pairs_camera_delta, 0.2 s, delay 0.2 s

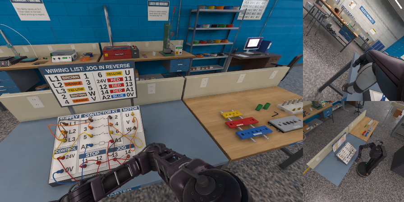R -345 415 368, -35 80 49, -90 -15 -40, 33, tips 12 8 105, 13 70 106, 5 37 63, -8 34 55, -18 33 50. Base. Head -43 35. Camera 668, 0 -82 -58

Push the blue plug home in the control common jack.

position x=+24 y=+40 z=-21 rotation rx=-3.8 ry=-5.3 rz=-1.5 grip=+1 thumb thumb_x=+0 thumb_y=+0 thumb_z=+0 index index_x=+0 index_y=+0 index_z=+0 middle middle_x=+0 middle_y=+0 middle_z=+0 ring ring_x=+0 ring_y=+0 ring_z=+1 little little_x=+0 little_y=+0 little_z=-1 | head pan=+0.2 tilt=+0.1
